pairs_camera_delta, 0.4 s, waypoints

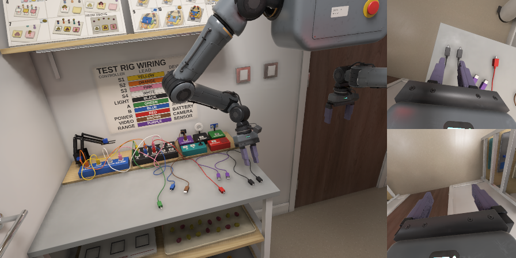R 677 -49 1080, 10 90 41, -98 17 -13, 94. L 246 138 975, 24 97 -1, -94 23 -25, 33. Base. Camera 1431, -10 -90 -41

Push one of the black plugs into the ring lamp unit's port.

R: position x=+0 y=+0 z=+0 rotation rx=+0.0 ry=+0.0 rz=+0.1 | L: position x=+27 y=+28 z=-13 rotation rx=-10.5 ry=+2.1 rz=-2.9 | base forward=+0 left=+0 turn_left=+0.0
